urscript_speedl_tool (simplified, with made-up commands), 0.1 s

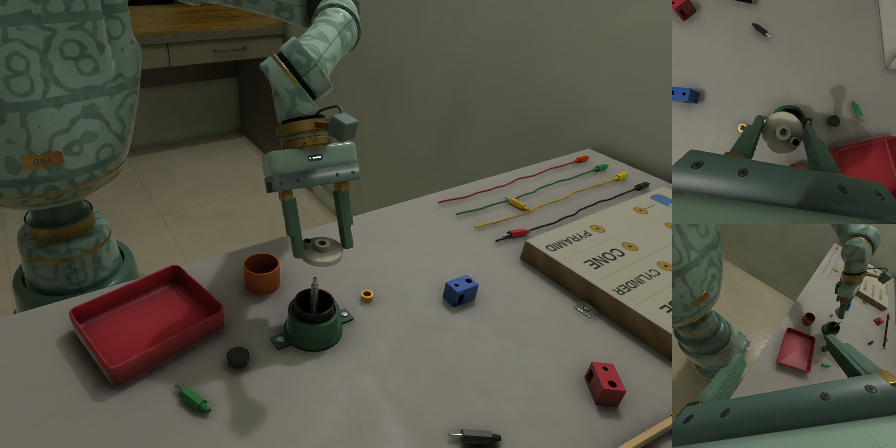R -381 191 447, 52 66 54, 86 -41 -32, 110. L 1 360 512, 20 86 -47, -93 1 -37, 54. Base. Camera 484, 3 54 84, 100 -5 0

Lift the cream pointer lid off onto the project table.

right: speedl(in_tool([0.000, 0.000, 0.000, 0.00, 0.00, 0.00]), a=5)
right: rq_move(0)
left: speedl(in_tool([-0.169, -0.132, -0.048, 0.17, 0.01, -0.30]), a=5)
left: rq_move(141)
set_base([0.000, 0.000, 0.00])
